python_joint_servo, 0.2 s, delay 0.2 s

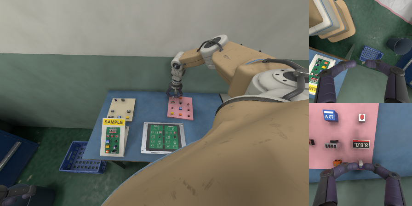R joints 76 48 -119 57 -51 12 65, 397 -503 23, 0 0 -100, 76 65 0, 11, tips 0 -13 130, 0 14 131. L joints 110 43 -118 124 -70 3 60, 320 287 200, 0 0 -100, 31 95 0, 19, tips 0 18 130, 0 -17 130. Torso joints 597. Base. Head -40 53. Camera 74 -49 659, 46 -39 -80, -64 -77 0
right.servo_j([1.333, 0.832, -2.081, 0.992, -0.887, 0.210, 1.136])
right.gripper.move(0.011)
right.move_thumb(0.000, -0.013, 0.130)
right.move_index(0.000, 0.014, 0.131)
left.servo_j([1.911, 0.757, -2.066, 2.168, -1.224, 0.055, 1.049])
left.gripper.move(0.019)
left.move_thumb(0.000, 0.018, 0.130)
left.move_index(0.000, -0.017, 0.130)
torso.move(0.597)
base.move(0.000, 0.000, 0.000)
head.move(-0.697, 0.918)

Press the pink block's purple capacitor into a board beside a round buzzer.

right.gripper.move(0.000)
right.move_thumb(0.000, 0.004, 0.119)
right.move_index(0.000, -0.012, 0.112)
head.move(-0.695, 0.918)
